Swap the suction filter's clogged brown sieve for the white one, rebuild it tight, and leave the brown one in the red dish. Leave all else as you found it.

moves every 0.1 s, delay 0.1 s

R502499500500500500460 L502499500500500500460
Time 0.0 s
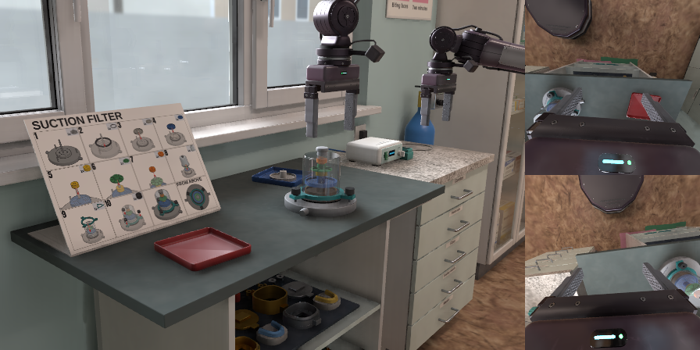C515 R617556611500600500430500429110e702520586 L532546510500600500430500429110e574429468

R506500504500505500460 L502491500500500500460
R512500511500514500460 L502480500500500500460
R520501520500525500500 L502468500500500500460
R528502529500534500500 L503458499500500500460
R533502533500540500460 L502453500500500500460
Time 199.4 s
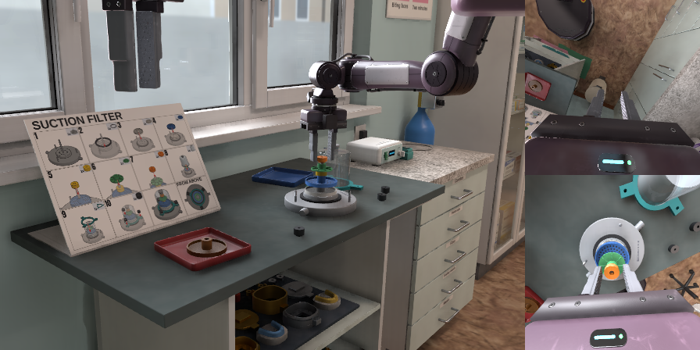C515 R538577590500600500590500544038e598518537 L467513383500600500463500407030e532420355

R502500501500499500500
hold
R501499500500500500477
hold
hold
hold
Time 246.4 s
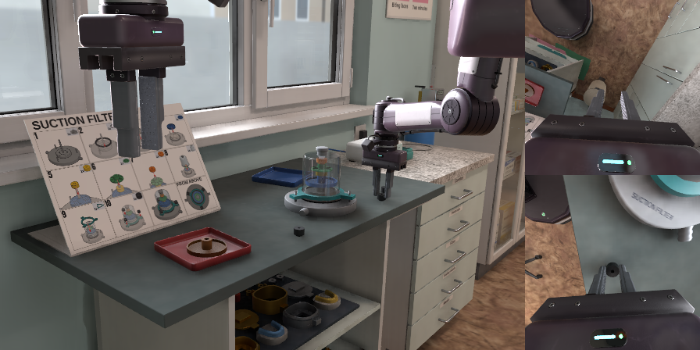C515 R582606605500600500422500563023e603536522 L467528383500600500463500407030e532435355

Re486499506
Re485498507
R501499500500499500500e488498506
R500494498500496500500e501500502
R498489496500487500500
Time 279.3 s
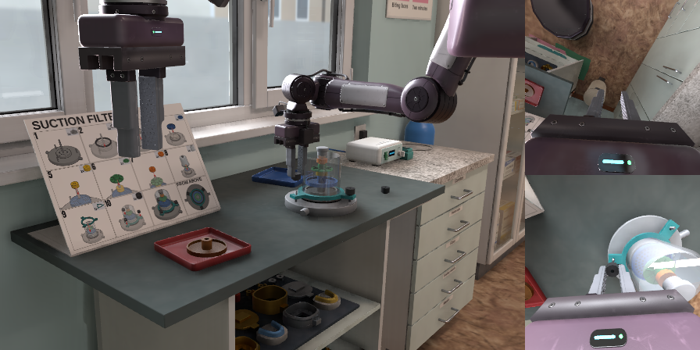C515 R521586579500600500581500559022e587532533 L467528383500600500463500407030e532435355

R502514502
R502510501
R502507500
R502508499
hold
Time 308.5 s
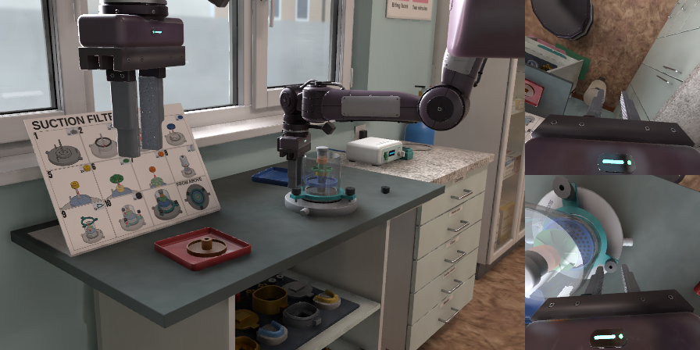C515 R520592579500600500471500404032e595534530 L467528383500600500463500407030e532436355

R502501501500450500500
R503502502499450500500
R504505502499450500500
R504507502500453501500
R503505501500472501500
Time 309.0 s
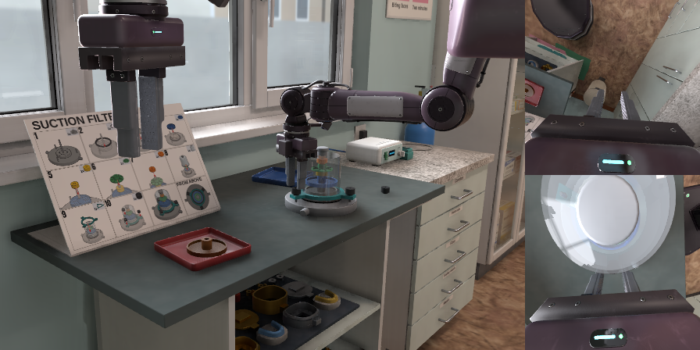C515 R521593580501600500564499423032e596534530 L467528383500600500463500407030e532436355

R502501500500491500500
R501500500
hold
R501499501500501500480
R501499501
hold
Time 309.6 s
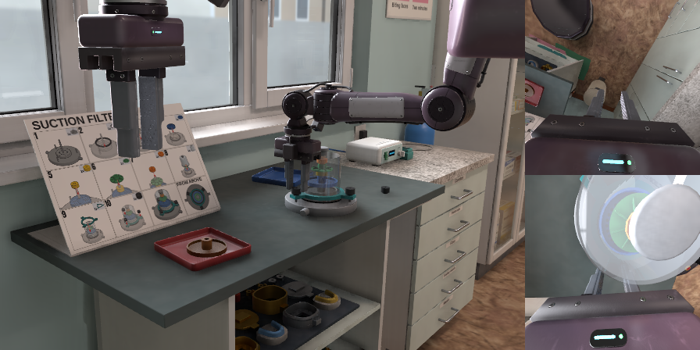C515 R521595580501600500581500442032e597535530 L467528383500600500463500407030e532436355

hold
hold
hold
R501500500500503501500
R501500500500521501500
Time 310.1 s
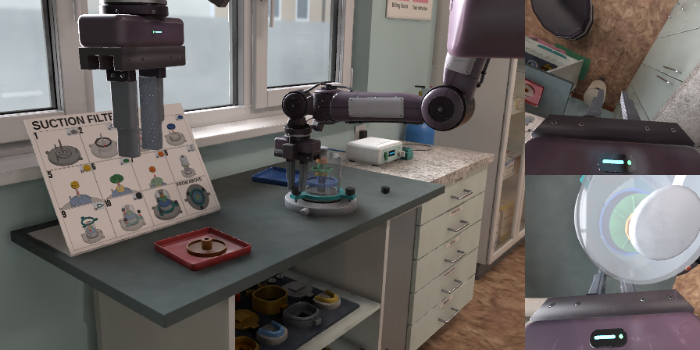C515 R521595580501600500581500441022e597535530 L467528383500600500463500407030e532436355

R501500500500540500500
R501500500500547500500
R501500501500549500500
R501500501500549500500
R500500501500548500500
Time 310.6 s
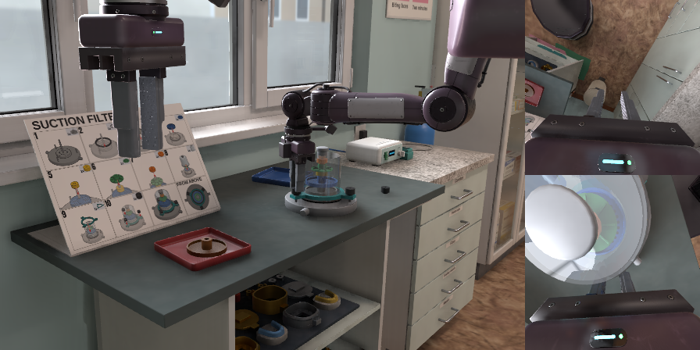C515 R521595580500600500515500401022e596535529 L467529383500600500463500407030e532435355

R500500501500548500500
R500500501500549500500
R500500502500548500500
R501500502500548501500
R501500502500549501500
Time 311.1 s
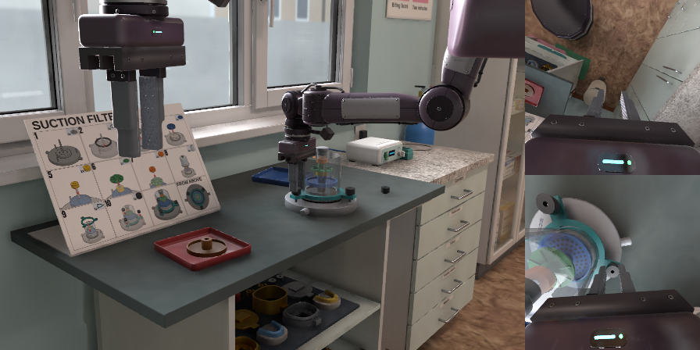C515 R521595579501600500436500423022e594534529 L467528383500600500463500407030e532435355

R501500502500549500500
R501500502500548500500e482494501
R501500502500548500500
R501500502500549500500
R502500502500549500500
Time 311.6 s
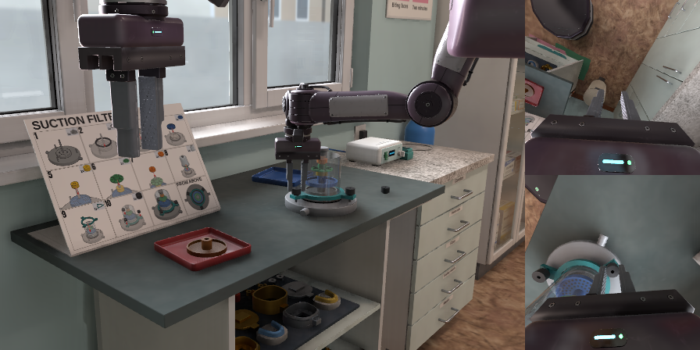C515 R521595579500600500400500506022e587532529 L467528383500600500463500407030e532435355

R502500502500549500500e486495498
R502500502500549500500e492497499
R502500502500549500500e496498500
R503500502500545499500e498499501
R503500502500528499500
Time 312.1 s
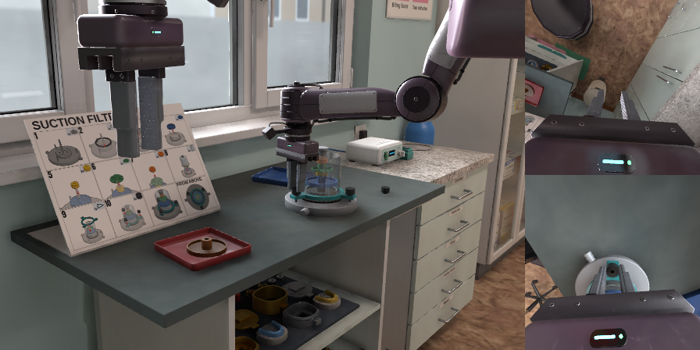C515 R521595580499600500454500589022e582530528 L467528383500600500463500407030e532435355

hold
hold
R503500501500520500500e499499501
R503500501500536500500e498499500
R503500501500526499500
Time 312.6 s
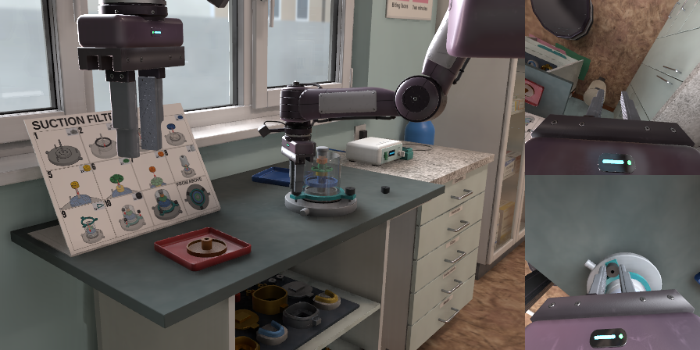C515 R521595580499600500481500598022e582530528 L467529383500600500463500407030e532435355

R503500501500510499500
hold
hold
R503500501500501500514
R503500501500501500510
hold
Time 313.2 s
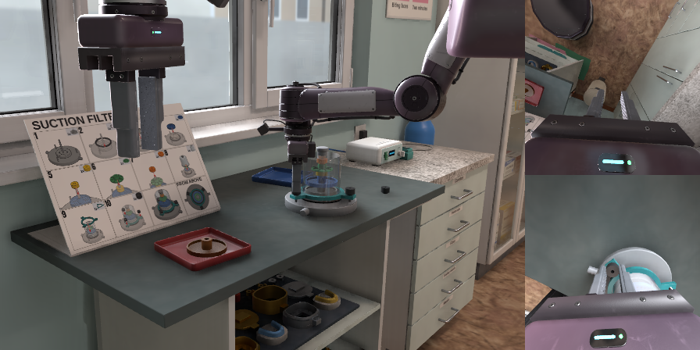C515 R521595580500600500503500600022e581530527 L467529383500600500463500407030e532436355

hold
hold
hold
R500495500e502500505
R499487500e509502513
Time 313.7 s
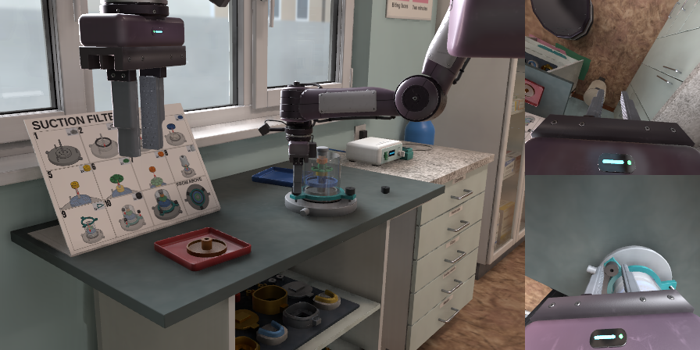C515 R521595580500600500504500600032e581530528 L467528383500600500463500407030e532436355

R495485498500497500500e508501514
R488490494500493500500e498498507
R485496497500490500500
R484498506500488500500
R486500520500485501500
